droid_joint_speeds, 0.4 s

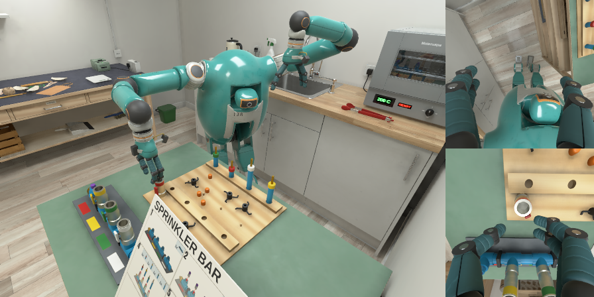R joints 52 87 -34 86 91 -94 -14, 451 -509 111, 0 0 -100, 90 44 0, 44, tips 0 -31 145, 12 30 146, -12 30 147. L joints 122 61 -63 114 -55 101 -3, 325 97 330, 0 0 -100, 0 -100 0, 126, tips 0 75 145, 12 -74 147, -12 -74 147. Torso joints 468. Base. Camera 1146 -512 635, -79 31 -53, 35 94 2

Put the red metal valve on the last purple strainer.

[-0.10, -0.04, -0.01, 0.20, -0.04, 0.11, 0.19, 0.65, 0.000, 0.000, 0.000, 0.000, 0.000, 0.000, 0.000, 0.000, 0.000, 0.00, 0.00, 0.00, 0.00, 0.00, 0.00, 0.00, 0.00, 0.000, 0.000, 0.000, 0.000, 0.000, 0.000, 0.000, 0.000, 0.000, 0.000, 0.000, 0.000, 0.000]
